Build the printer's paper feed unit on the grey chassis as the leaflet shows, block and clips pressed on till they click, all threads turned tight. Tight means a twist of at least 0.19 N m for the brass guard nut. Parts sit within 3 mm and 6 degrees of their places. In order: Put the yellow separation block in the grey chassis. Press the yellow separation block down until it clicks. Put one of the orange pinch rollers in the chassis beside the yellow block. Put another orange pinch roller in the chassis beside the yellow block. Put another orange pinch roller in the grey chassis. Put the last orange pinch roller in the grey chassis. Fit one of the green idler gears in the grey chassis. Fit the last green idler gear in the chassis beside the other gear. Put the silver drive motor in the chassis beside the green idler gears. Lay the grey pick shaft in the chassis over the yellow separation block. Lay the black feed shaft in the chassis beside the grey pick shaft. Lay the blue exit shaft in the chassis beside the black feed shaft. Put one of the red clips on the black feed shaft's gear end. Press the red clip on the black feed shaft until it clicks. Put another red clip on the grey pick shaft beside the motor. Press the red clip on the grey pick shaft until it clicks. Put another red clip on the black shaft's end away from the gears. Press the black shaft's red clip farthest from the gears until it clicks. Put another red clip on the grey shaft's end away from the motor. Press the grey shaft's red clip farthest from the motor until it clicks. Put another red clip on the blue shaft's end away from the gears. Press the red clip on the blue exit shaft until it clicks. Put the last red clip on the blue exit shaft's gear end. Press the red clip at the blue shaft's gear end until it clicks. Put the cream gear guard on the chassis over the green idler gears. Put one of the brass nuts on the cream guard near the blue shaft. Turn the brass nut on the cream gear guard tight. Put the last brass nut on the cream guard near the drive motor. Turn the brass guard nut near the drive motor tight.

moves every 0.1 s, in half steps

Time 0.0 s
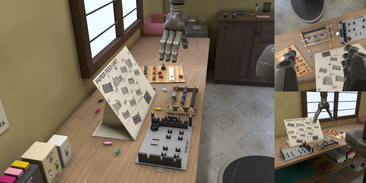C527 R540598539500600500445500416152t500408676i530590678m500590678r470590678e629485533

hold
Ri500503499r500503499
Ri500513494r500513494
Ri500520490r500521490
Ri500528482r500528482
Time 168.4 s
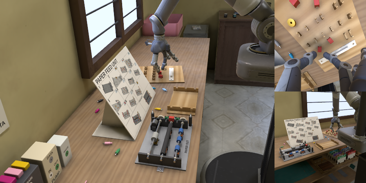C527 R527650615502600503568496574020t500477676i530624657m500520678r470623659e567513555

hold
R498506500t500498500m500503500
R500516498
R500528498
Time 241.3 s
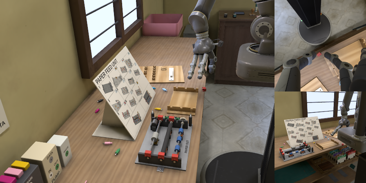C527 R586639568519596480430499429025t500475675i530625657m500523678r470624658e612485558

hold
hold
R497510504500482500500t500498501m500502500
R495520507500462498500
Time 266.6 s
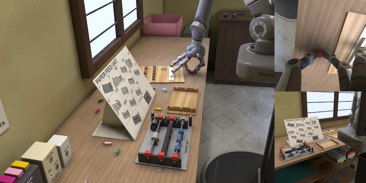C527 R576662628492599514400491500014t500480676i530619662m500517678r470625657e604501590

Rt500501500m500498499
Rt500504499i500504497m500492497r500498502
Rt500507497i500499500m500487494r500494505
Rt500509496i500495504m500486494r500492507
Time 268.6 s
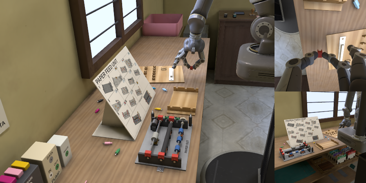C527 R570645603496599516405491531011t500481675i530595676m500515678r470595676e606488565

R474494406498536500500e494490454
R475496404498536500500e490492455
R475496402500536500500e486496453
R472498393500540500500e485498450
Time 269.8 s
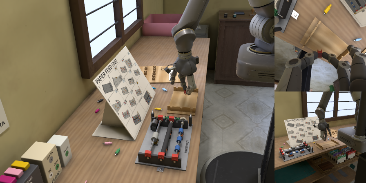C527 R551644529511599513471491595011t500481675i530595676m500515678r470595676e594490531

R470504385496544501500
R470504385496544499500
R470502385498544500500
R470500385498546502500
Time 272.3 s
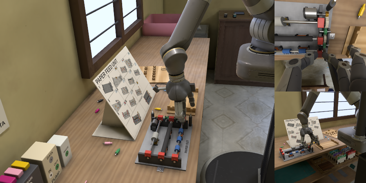C527 R540651486515599503528493596011t500481675i530595676m500515678r470595676e582503510

Rt500499500m500501500
Rt500498500m500502500
Rt500497500m500503500
hold
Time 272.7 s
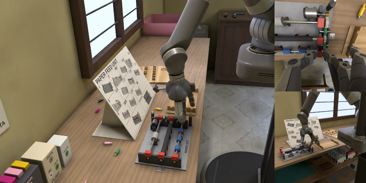C527 R540651486515599503528493596015t500479676i530595676m500517678r470595676e582503510

hold
Rt500501500
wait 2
R500480500
R501462504502500502500m500501500
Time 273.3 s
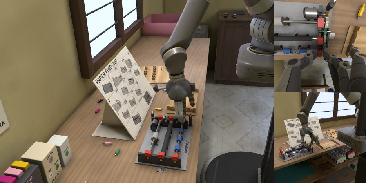C527 R540650486515599503528493596016t500479676i530595676m500518678r470595676e583502510

R510470522508500514500i500513493m500502500r500513493
R516490535514498523500t500499500i500517491r500520489
R512508524509498516500i500517490
R505518507503500507500i500516489r500515490
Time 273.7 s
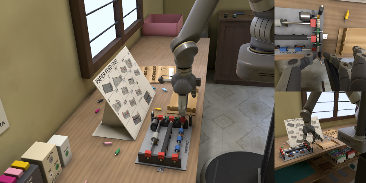C527 R542646491503599509528490595018t500478676i530610668m500520678r470611667e591497509

R499524504i500512491r500512491
R500522500i500510491r500510492
R502528502t500497502
R501532504t500495503
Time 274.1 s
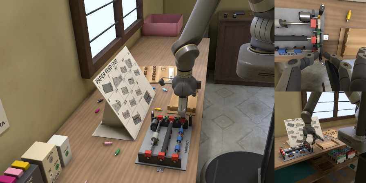C527 R541649490502600509529491595014t500483672i530620661m500520678r470623658e590498508

R503532507t500492505i500503497
Rt500490506i500503498
Rt500487507
R504530511507500497500t500486507i500504497
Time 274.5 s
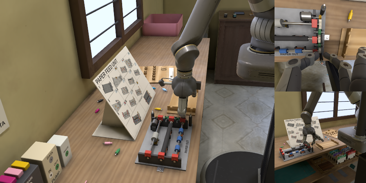C527 R541649490502600507528492596012t500485672i530620661m500520678r470624657e590498508

Rt500484508i500503497
Rt500483508
R504526509t500481508i500503497e485514491
R504502509t500480509i500503497
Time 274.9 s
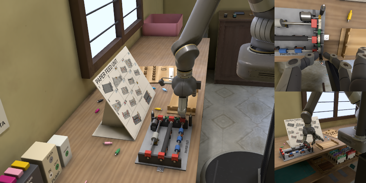C527 R541649490502600508528492596013t500483673i530620661m500520678r470624657e590498509

R503478515505498497500t500480508i500503497
R501462541504484499500t500483506i500503497
R502458580504470501500t500499500i500503497
R503476610502458500500t500509496i500503497
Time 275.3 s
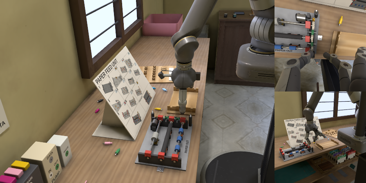C527 R542642501501599510517490598032t500465681i530619662m500520678r470624657e595493516

R502496624500452500500t500512495
R501504628500452498500i500503497
R501504628500452498500t500505498i500503497
R502502626500452500500
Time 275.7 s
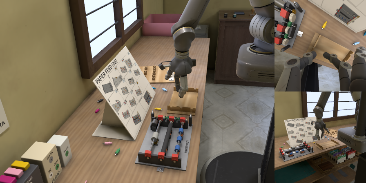C527 R542642529498600509479490597021t500476676i530617664m500520678r470624657e596490530

R504504623502454500500r500501499
R503504616502456500500
R501502610500458500500i500506495
R501502608500460500500
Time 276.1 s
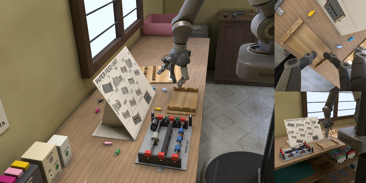C527 R543642555495600508447491584020t500477676i530616665m500520678r470625657e597489545

R501504606502460500500
R502504604502460500500i500505496
R502504604500460500500i500505496
R503504608500460498500i500505496
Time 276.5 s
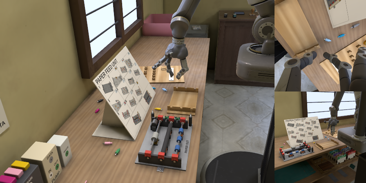C527 R543643575493600506426491567020t500477676i530619662m500520678r470625657e598491560

R502504612502458500500i500504496
R502506614502456500500i500503497
R501508618500454500500e518528591
R500514624500454500500e521536597
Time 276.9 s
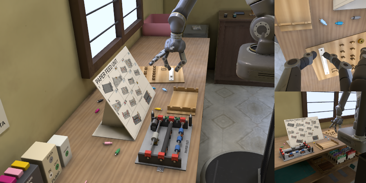C527 R543645604492600503406491534020t500477676i530624657m500520678r470625657e602495578

R502520610500460500500
R503526574500472500500
R501522537502484500500
R498512512
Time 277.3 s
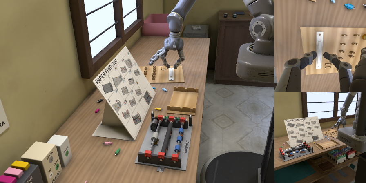C527 R544649621492600500401492513020t500477676i530624657m500520678r470625657e604503592

hold
hold
hold
hold
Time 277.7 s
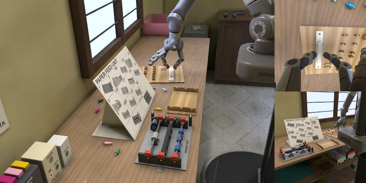C527 R543650622491600501401491511020t500477676i530624657m500520678r470625657e603503592

R502512500
R502524500
R500534502
R500538502
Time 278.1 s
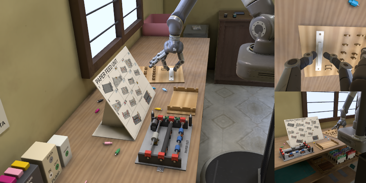C527 R543655622491600501401491511020t500477676i530624657m500520678r470625657e601506594

R500534500
R500522500
R500510500
hold
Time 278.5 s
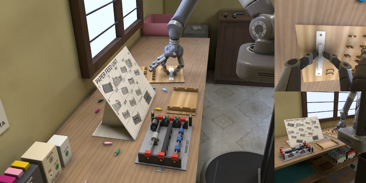C527 R543660622491600501401491512020t500477676i530624657m500520678r470625657e598509596

hold
Rt500505500m500496500
Rt500506500m500495500
Rm500495500
Rt500506500m500495500
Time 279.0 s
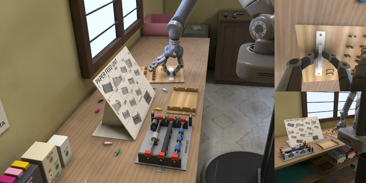C527 R543660622491600501401491511012t500481676i530624657m500516678r470625657e598509596

Rt500506500m500495500
Rt500502499m500498499
Rt500505497i500497502m500491496r500497503
Rt500509495i500493506m500484492r500493506
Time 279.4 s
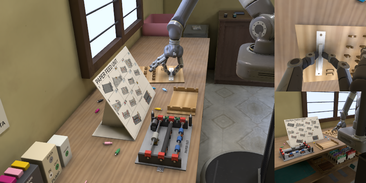C527 R543660622491600501401491512008t500483676i530624657m500515678r470625657e598509596

Rt500512494i500493506m500480491r500493506
R500492500t500512495i500492506m500482492r500492506
R500482500i500492506m500482492r500492506
R502466500i500492506r500492506
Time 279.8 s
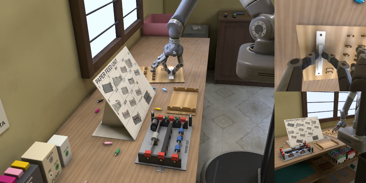C527 R543657622491600501401491512006t500484675i530614666m500514677r470614665e599508595

R502456500i500492505r500492505
R500470498i500492505r500492505
Ri500492505r500492505
R500500500i500492505r500492505
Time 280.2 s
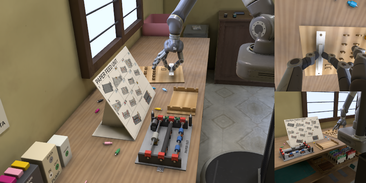C527 R544652622491600501401491512006t500484675i530606671m500514677r470606670e602504593

Ri500492504r500492505
R501496496500498500500
R497486469500490500500i500496502r500496502
R495474438500480500500i500496502
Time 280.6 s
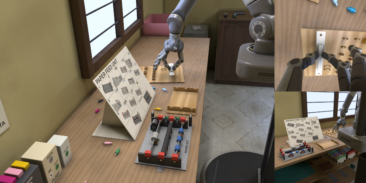C527 R543650617491600501401491506006t500484675i530597675m500514677r470598675e603503592

R493466405500472500500
R490468384500464498500
R488478374500460498500r500498500
R489488372500458498500
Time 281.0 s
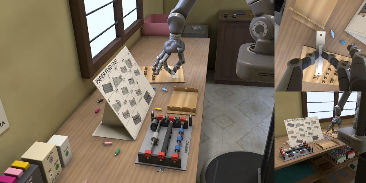C527 R541644591492600499403492478006t500484675i530595676m500514677r470596676e604496580

R490492372500458498500
R491494370500460500500
R491494370500460500500
R490494372498458498500
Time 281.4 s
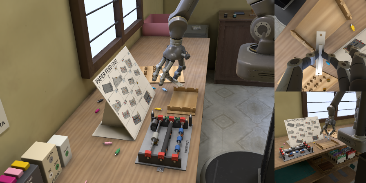C527 R539643562493600498415493448006t500484675i530595677m500514677r470595676e600492569

R489496372498458498500e479500470
R489496372500460500500e475504467
R491496370500460500500
R491496370500458500500
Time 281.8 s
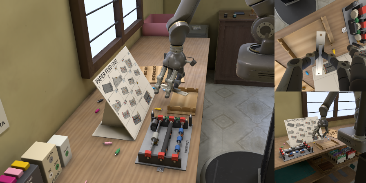C527 R537642533495600496436494424006t500484675i530595677m500514677r470595676e595493561

R488496372500458500500
R489494372498460500500
R490492372498460500500
R489492378500460500500
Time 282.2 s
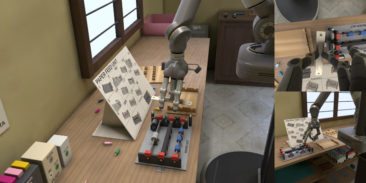C527 R534640505497600495463494407006t500484675i530595677m500514677r470595676e586496551

R492504409500470502500
R495514446500484502500
R498512479498494500500
R501504496498498500500
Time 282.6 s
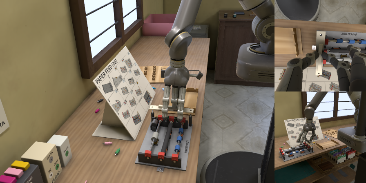C527 R533642494497600495474495404006t500484675i530595677m500514677r470595676e580499546

hold
hold
R500504500502500500500
R500510500
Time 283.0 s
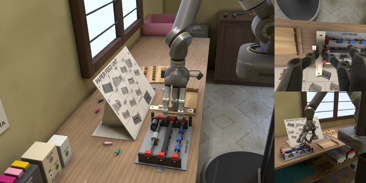C527 R534643494497600496474495403006t500484675i530595677m500514677r470595676e580499545

R500516498504500499500
R500518500
R500520498
R500518500
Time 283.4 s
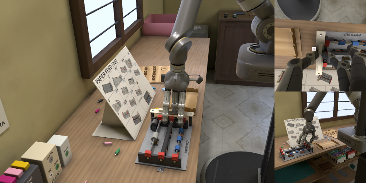C527 R534647494498600498474497403006t500484675i530595677m500514677r470595676e577502543

R500514500
R500510500
hold
hold
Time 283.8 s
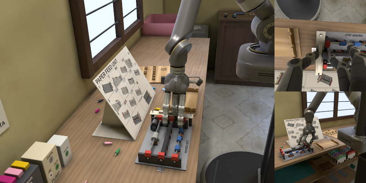C527 R534649494497600498474497403006t500484675i530595677m500514677r470595676e575503542

hold
Rt500508497m500486494r500499501
Rt500503499m500495498r500499500
Rt500499500m500501500r500500499
Rt500498500m500502500r500501500
Rt500498500m500502500r500501500
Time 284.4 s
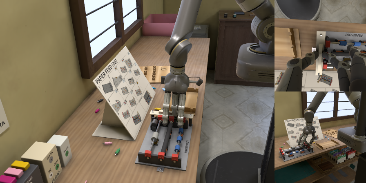C527 R534649494497600498474497403010t500483676i530595677m500516678r470595675e576503542

hold
hold
hold
R500480500t500499500i500511494m500501500r500511494
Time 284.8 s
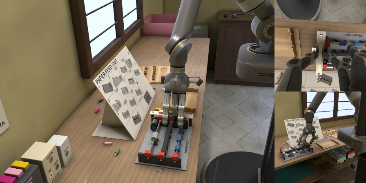C527 R534649494497600498474497403012t500481676i530595677m500517678r470596676e576503542

R501460504i500517491r500517491
R503452529502498500500t500498500i500521487m500501500r500517490
R502454555502496498500i500516489r500516489
R505472576500492498500i500514489r500513490
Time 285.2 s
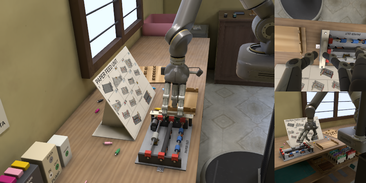C527 R534639500497600498476498403014t500480676i530614665m500518678r470613666e584497547

R504490590500490498500r500511492
R503500598500490498500i500507495
R501502598500490498500
R499504597502490500500r500501499
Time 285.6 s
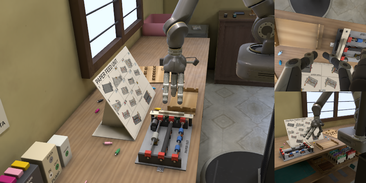C527 R534638518498600498483498402015t500480676i530624657m500518678r470624658e590495558

R497504597502490500500e520502548
R497502595502490498500
R497504597500490498500
R493504596502490500500
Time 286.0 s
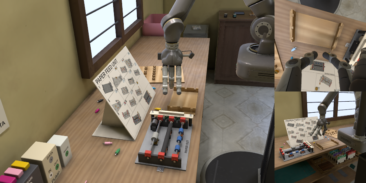C527 R534639543499600498492498400015t500480676i530625657m500518678r470625657e595495569

R491504596502492500500
R489506596502492500500
R487508595502492498500
R485508595502492498500
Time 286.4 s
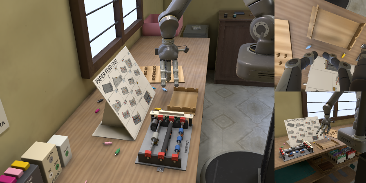C527 R531640564499600499499499400015t500479676i530625657m500518678r470625657e597498579

R487508595502492500500
R487506595502492500500
R487506595500492500500
R485508595502492500500
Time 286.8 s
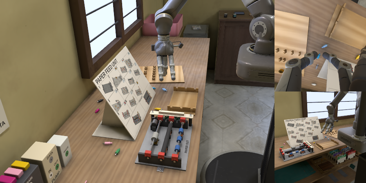C527 R528642586500600499506499400015t500479676i530625657m500518678r470625657e599503589

R485508595502492500500
R483506593502492500500
R477508591502492500500
R456510573502492500500
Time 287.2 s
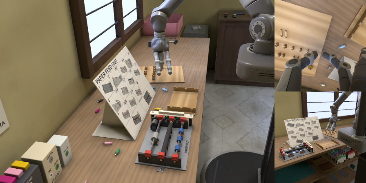C527 R524644607500600499512499401015t500479676i530625657m500518678r470625657e599510598

R432510551502494500500
R415510523502496500500e447554515
R406510501
R404512493502498500500
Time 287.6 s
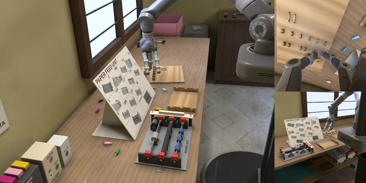C527 R507646614500600499516499401015t500479676i530625657m500518678r470625657e588522602

R408514492
R434518494502498502500
R464520498502498502500
R486514499
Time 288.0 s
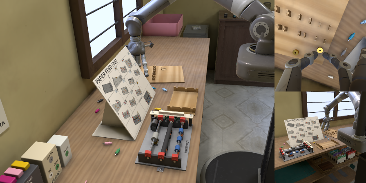C527 R492650613500600500518500402015t500479676i530625657m500518678r470625657e577532600

hold
hold
hold
R502510500t500491500m500509500
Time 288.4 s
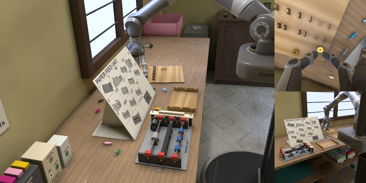C527 R491651613500600500518500402015t500479676i530625657m500518678r470625657e576533599

R502524500m500510500
R502536500
R500538500
R500532500
